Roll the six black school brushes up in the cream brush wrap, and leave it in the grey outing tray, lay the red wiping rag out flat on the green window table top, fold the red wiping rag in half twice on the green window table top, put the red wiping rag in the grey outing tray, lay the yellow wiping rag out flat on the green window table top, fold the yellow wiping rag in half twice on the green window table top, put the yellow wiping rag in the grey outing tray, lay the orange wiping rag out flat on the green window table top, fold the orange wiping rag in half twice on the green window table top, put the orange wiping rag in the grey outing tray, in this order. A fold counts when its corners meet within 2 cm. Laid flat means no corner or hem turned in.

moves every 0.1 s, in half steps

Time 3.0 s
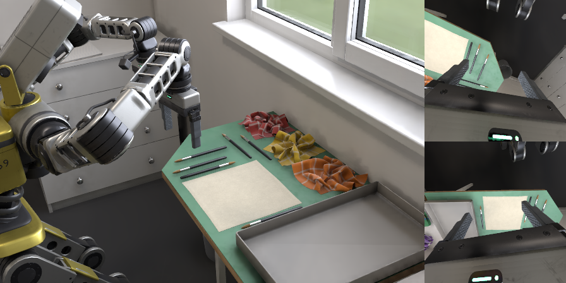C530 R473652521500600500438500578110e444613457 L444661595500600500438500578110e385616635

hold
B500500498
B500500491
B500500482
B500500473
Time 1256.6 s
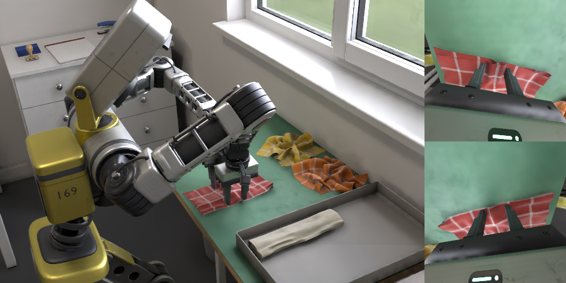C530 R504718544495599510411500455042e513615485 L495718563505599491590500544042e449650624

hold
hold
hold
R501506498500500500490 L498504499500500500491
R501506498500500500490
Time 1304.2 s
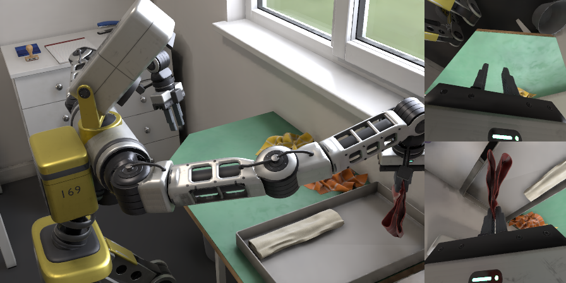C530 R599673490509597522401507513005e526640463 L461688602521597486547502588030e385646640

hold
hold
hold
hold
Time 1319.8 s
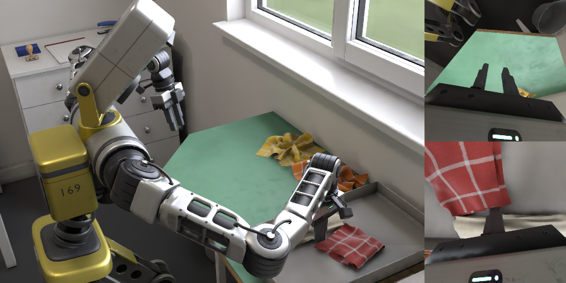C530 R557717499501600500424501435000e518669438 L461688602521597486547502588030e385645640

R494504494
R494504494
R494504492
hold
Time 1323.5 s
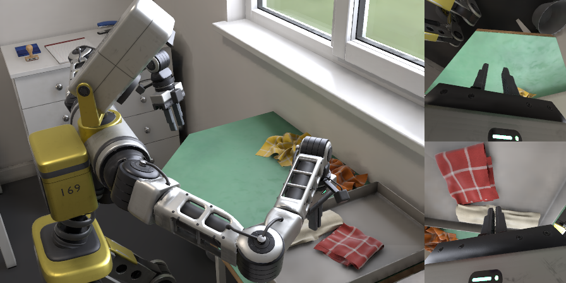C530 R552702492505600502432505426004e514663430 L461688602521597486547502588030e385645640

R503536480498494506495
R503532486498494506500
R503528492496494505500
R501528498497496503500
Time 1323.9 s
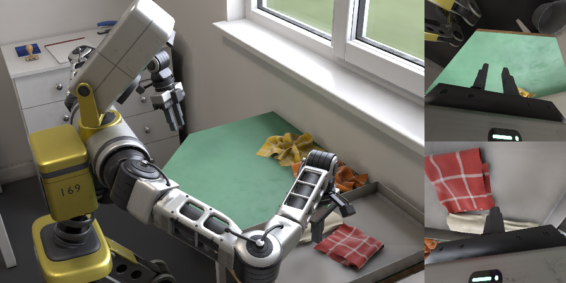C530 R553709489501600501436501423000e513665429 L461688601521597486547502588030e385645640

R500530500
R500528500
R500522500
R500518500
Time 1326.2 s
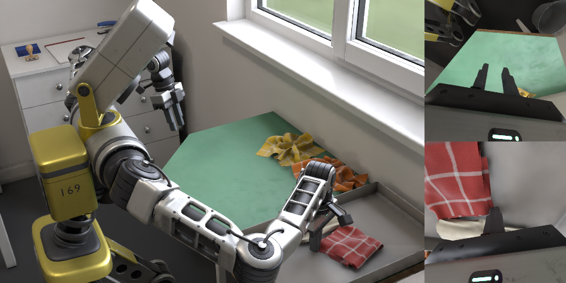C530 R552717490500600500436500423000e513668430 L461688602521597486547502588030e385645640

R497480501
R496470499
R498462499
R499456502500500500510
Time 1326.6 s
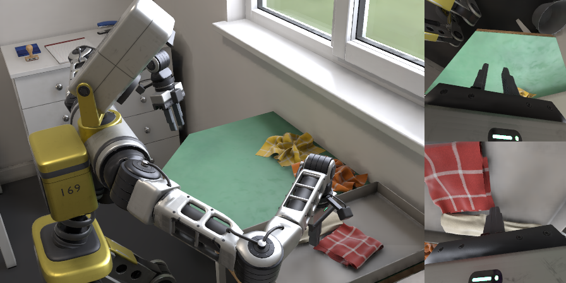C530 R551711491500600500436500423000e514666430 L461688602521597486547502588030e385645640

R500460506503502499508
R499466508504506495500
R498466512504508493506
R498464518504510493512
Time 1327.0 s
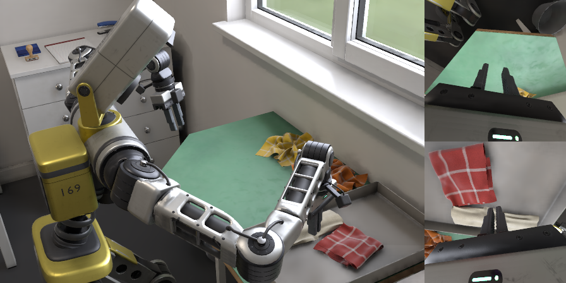C530 R551703492503600502434504425007e514664430 L461688602521597486547502588030e385645640

R497464528504508495500
R496466537502508494506
R497472541503508492500e516492527
R497478541504508493506e515490524
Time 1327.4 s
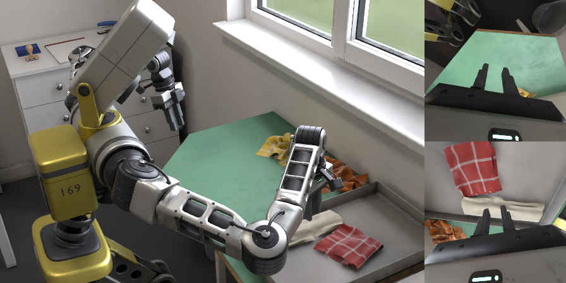C530 R551696499509600504429509430024e517663434 L461688602521597486547502588030e385644640

R497484535504508495500
R497490528504508495500
R497494516
R498498506501502498500
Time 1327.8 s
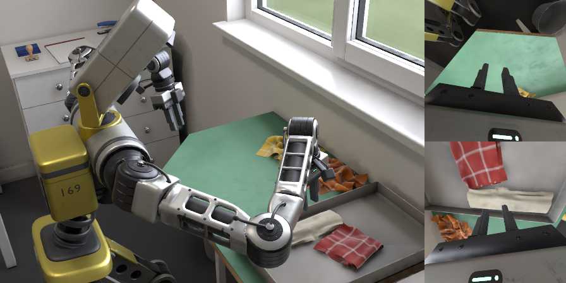C530 R550693505512599506426513434030e519662438 L461688602521597486547502588030e385645640

hold
hold
R506506489
R512510479501498503500
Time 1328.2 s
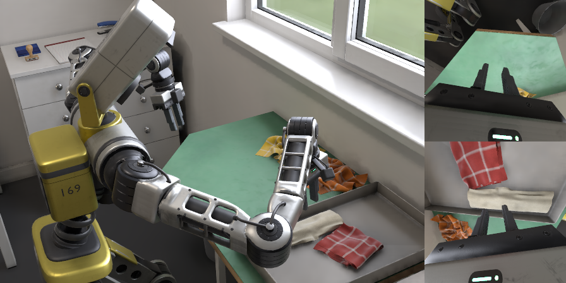C530 R550694505513599506426513434030e519662437 L461688602521597486547502588030e385645640

R517516470501498504500
R517522468499498504500
R517530468499498504500
R517536468499496502503
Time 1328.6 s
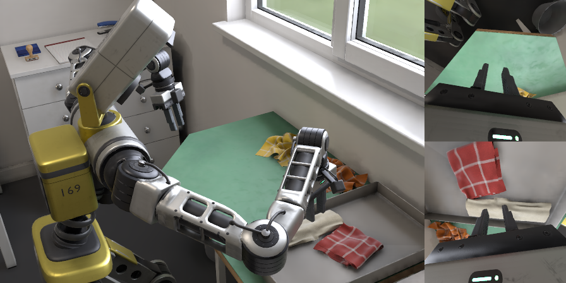C530 R554698498509599506427511433030e517663433 L461688602521597486547502588030e385645640

R515538474501496503500
R512538479501498504500
R506534487499498504500
R503532491
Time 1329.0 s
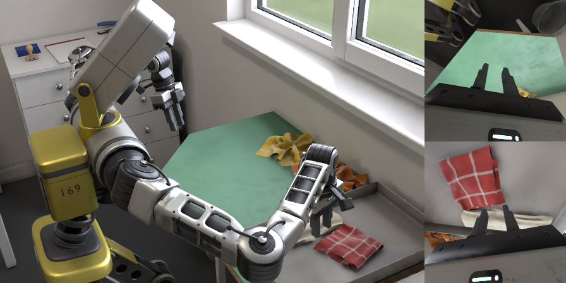C530 R556706494507600506428509431033e515665430 L461688602521597486547502588030e385645640

R501530496
R501532498
R500530500
R500526500
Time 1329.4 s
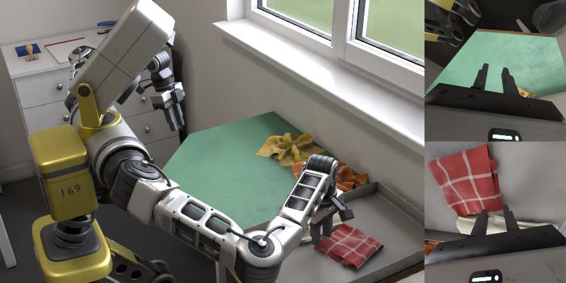C530 R556713493507600506428509431033e514667430 L461688602521597486547502588030e385645640

R500520500
R500516500
R500512500
R500508500499500502497
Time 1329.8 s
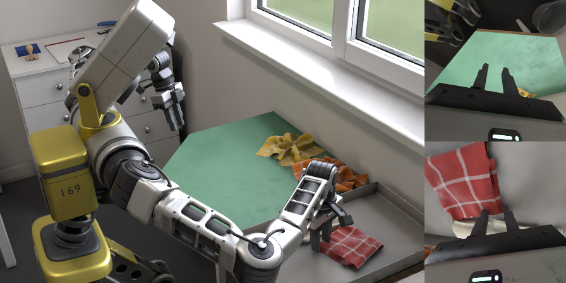C530 R556716493507600506428509431033e513668430 L461688602521597486547502588030e385645640

R500506500
R500504500500500500497
R502504501
R501504503502500501496
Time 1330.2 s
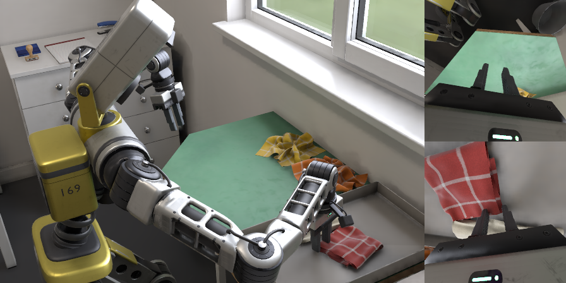C530 R557717493507600506428509431030e513668430 L461688602521597486547502588030e385645640

R503504503503500499500
hold
hold
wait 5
R502498501
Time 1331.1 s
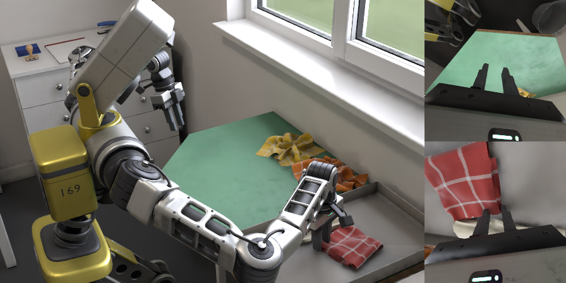C530 R557716494507600507428510431026e513668430 L461688602521597486547502588030e385645640

R502492501
R502482501
R499474502
R498466499
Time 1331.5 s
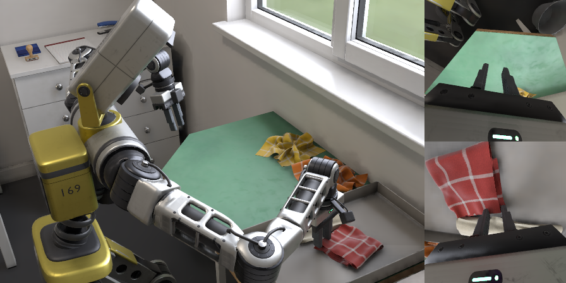C530 R557713494507599507428510431026e514667430 L461688602521597486547502588030e385645640

R500462500
R499464502
R496468505501502498503
R493466508499502497500
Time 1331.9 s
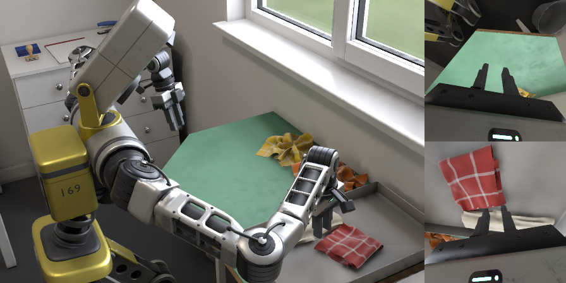C530 R557706494508599507428511432029e514665430 L461688602521597486547502588030e385645640

R489462513499502497500
R486460523499502497500
R484462528501502496500
R482470534501502496500
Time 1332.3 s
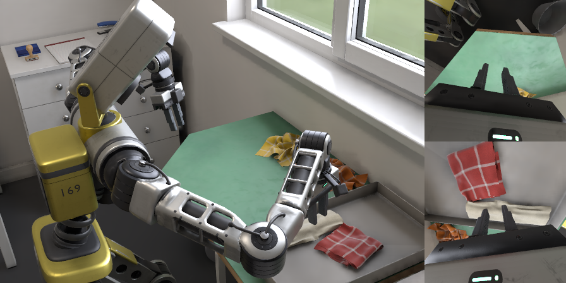C530 R554697498510599507427512433029e516663433 L461688602521597486547502588030e385645640

R480476533
R483484532499502497500
R487490525499504497500
R491496514
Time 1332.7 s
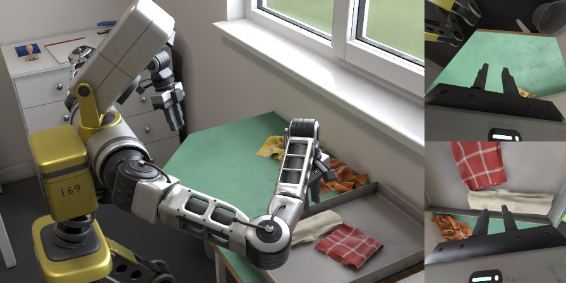C530 R550694505513599506426513434029e519663438 L461688602521597486547502588030e385645640

hold
hold
hold
R499500502500498500500 L510502501499488502500
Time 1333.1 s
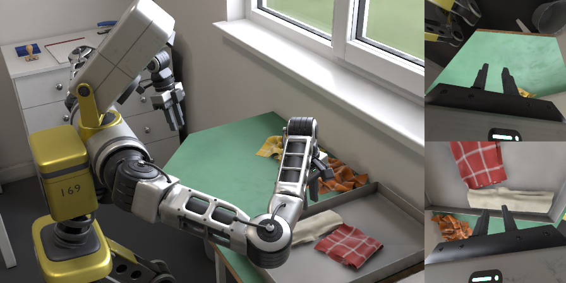C530 R550693505513599506426513434029e519663438 L461688602521597486547502588030e385645640

R497500503500494500503 L521504501499476504500
R495500502500492500500 L529506501498472506500
R493500502499494502500 L533506503498472506500
R493500502499494502500 L535506502499470504500
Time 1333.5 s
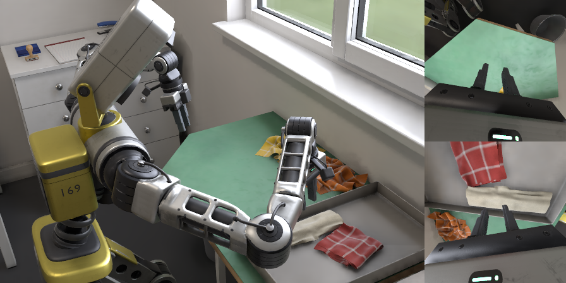C530 R548693506512599506429513431032e519663438 L467690602520597489527505596030e392643641

R494500504500492500500 L539508503501470504503
R492500504500490500500 L544508502501472504500
R492500504497490501500 L547510503499472504500
R490500503497490501500 L549512504499470504500
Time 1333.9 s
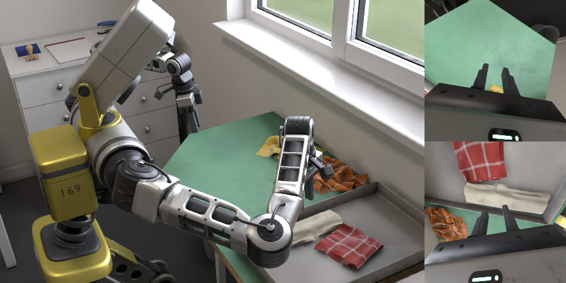C530 R547693507511599506434512426032e519663439 L477692603518598493506506600032e402641642

R490500505500490500500 L550512502498470506500
R490500503500490500500 L554514504498472506500
R492500504499490502500 L556516504499472504500
R490500505497488501500e502492501 L556516504499472504500
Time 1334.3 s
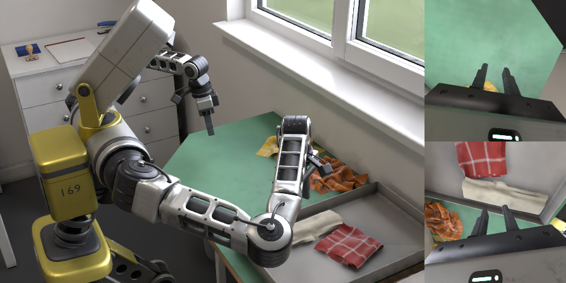C530 R545693508510599506440511421032e519663439 L488695604516599496484507598033e415640641

R490500505497488501500e502490501 L556516502501472504500
R490500505497488501500e502490501 L558518503501472504503
R488502504499488502500 L558520503499470504500
R487500506499486502500 L556522504499470504500
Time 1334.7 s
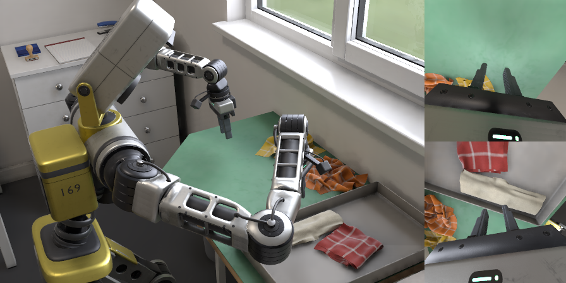C530 R542693508508599506447510416032e520661439 L500699604512599498463507593036e427640637

R488500504499486502503 L556522502499472504500
R487500506497486501500 L556522502499472504500
R488500504497486501500e502492501 L552522503499472504500
R487500506498486499500 L549524504501472504500
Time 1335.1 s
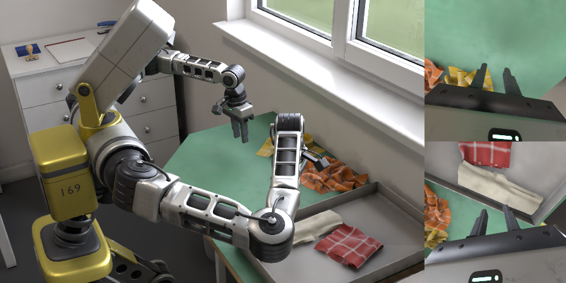C530 R540693510507600505457508410035e520660440 L512704605509600499444506583036e439642632

R488500504500486500500 L548524502501472504500
R487500506499486502500 L546524501499470504500e542504470
R487500506497486501500 L542524502499470504503e540504469
R485500506497486501500 L537524502499472504500e538510471
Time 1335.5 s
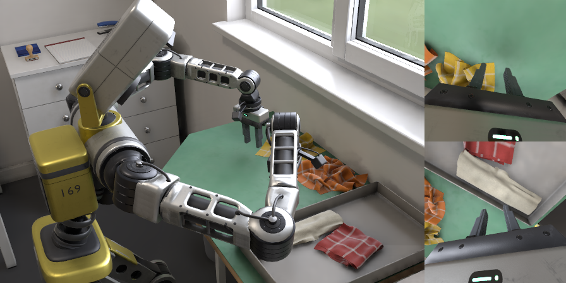C530 R537693511506600505466507406035e521660441 L521709605505600500427504569039e449644626

R485500506499484502500e501490503 L533524503499472504500e535518472
R487500506499484502500e502490505 L528524503501472504500
R487500506497486501500 L525524502501472504500
R487500506497486501500 L521522501499472504500
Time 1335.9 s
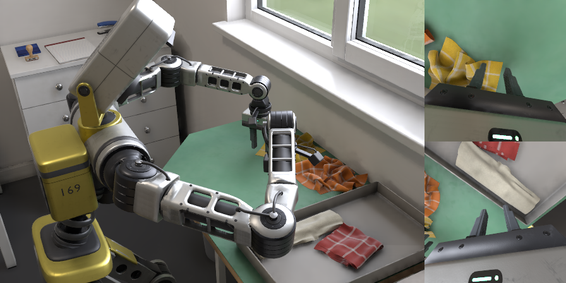C530 R534693512504600504477505403035e521659441 L527714606501600500415501552039e456648620

R487500506497486501500 L515520501499474504500
R487500506499486502500 L508516501499482502500
R487500506499486502500e502490501 L502512501
R488500504499486502500e502484501 L500512500
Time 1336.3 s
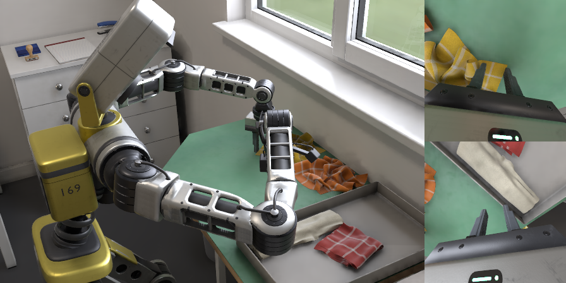C530 R531693513503600504487504401035e522658442 L529717606500600500409500543039e458650617

R488500504497486501503e502488501 L500510500
R488500504498486499500e502492505 L500506500
R487500506498488499500 L500502500500502500494
R487500506499488502500 L500502500
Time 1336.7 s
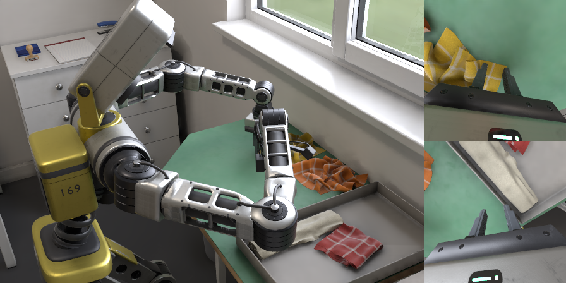C530 R529693514503600502497502400038e522656443 L529718606500600500410500543033e458651617

R490500505499488502500 L500502500500500500494
R490500505499488502500
R490500505497488501500 L500502500500500500494
R490500505497490501500
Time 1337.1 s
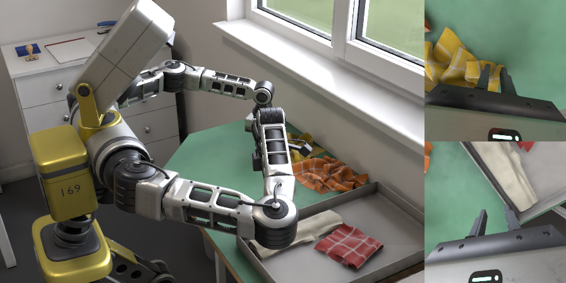C530 R527693515501600501506501400038e523657445 L529718606500600500410500543022e458651617

R492500504500490500500 L500502500500500500495
R492500504500490500500
R492500504499490502500e501490503 L500502500500500500494
R492500504497492501500
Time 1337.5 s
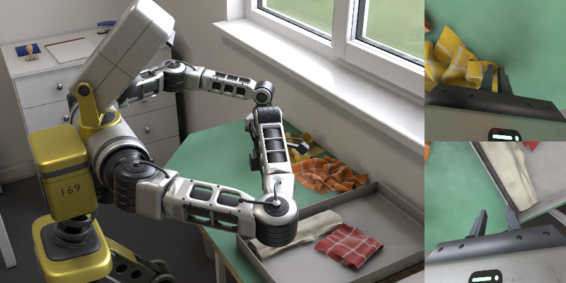C530 R525693516501600501513501401038e523656446 L529718606500600500410500543012e458651617

R492500504497492501503 L500502500500500500494
R492500504500492500500 L500502500500500500494
R495500502500492500500
R495500502500494500500
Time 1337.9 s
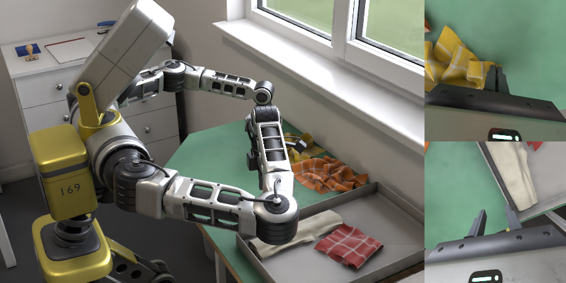C530 R524693517501600500518500402041e523655446 L529718606500600500410500543003e458651617

R495500502499496502500
hold
R500500500500498500500
hold
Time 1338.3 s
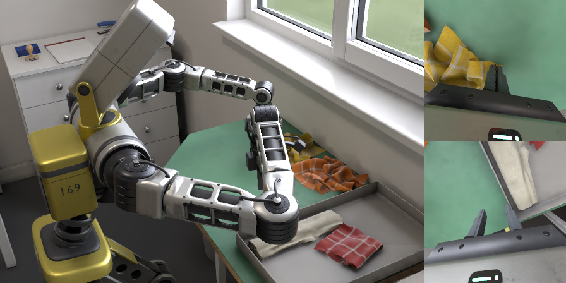C530 R523693517500600500520500402041e523655447 L529718606500600500410500543003e458651617

hold
L494500500500502500500
L487496502500504500500
L482492502500506500500
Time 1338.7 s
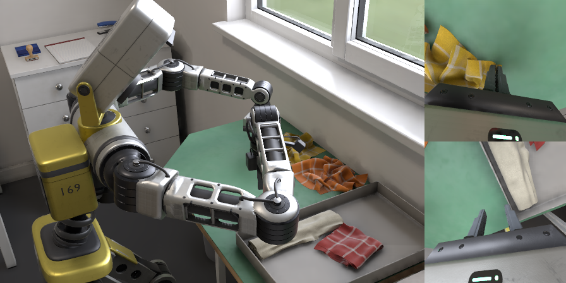C530 R523693517500600500520500402041e523655447 L527718606500600500411500545003e457650618

L478490501
L475492500500504500500
L472492501500506500500
L468492500500506500500
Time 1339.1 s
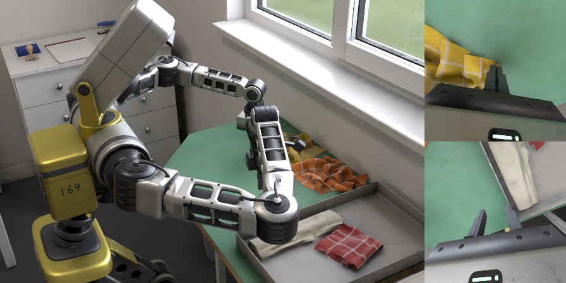C530 R523693517500600500520500402041e523655447 L521716606501600500412500548003e453649623

L466492499500506500500
L464494500
L464496500499504502500
L464498500499506502500
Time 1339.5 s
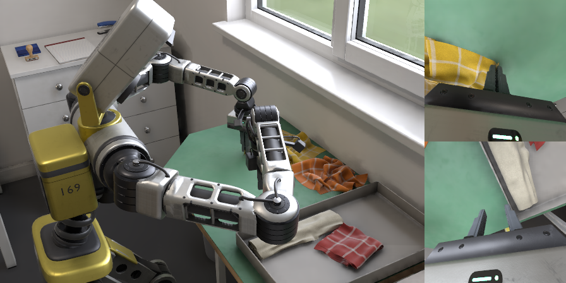C530 R523693517500600500520500402041e523655447 L514715606500600500414500551003e447647628

L466498501500506500500e475486517
L468496500500506500500e476486515
L468496500
L470498500499504502500
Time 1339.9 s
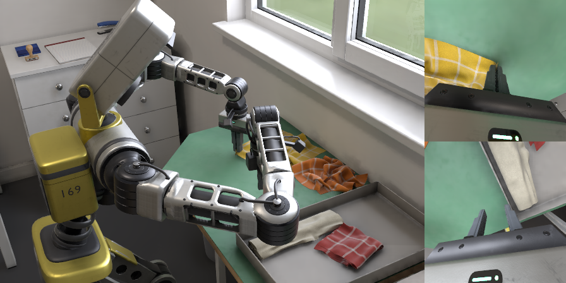C530 R523693517500600500520500402041e523656447 L507714606501600500416500554003e441645631

L475500500500506500500
L479500499500506500500
L483498501499506502500
L489498501
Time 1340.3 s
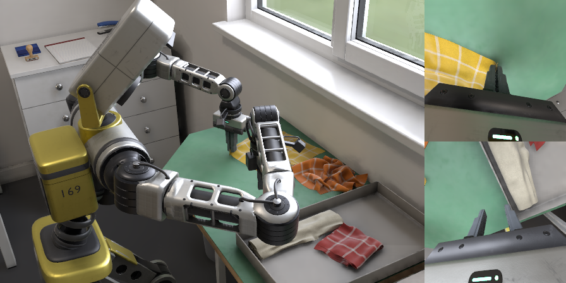C530 R523693517500600500520500402041e523656447 L503714606500600500419500558003e437645633

hold
hold
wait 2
L495502496
L488502492
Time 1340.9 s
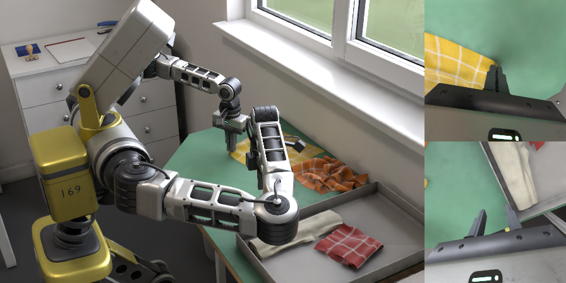C530 R523693517500600500520500402041e523656447 L502714606500600500419500558003e437645634

L485502489
L484500486
L480500485
L476500483500502500500
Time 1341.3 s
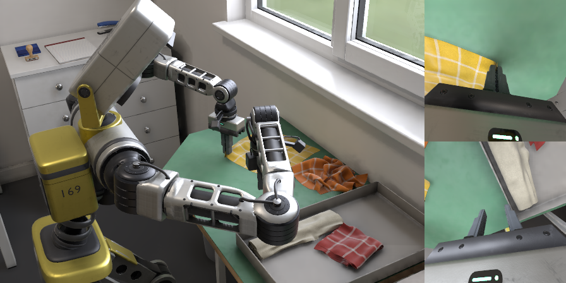C530 R523693517500600500520500402041e523656447 L498714603500600500419500558003e435645635

L475500481
L473502480
L474502478
L472502478
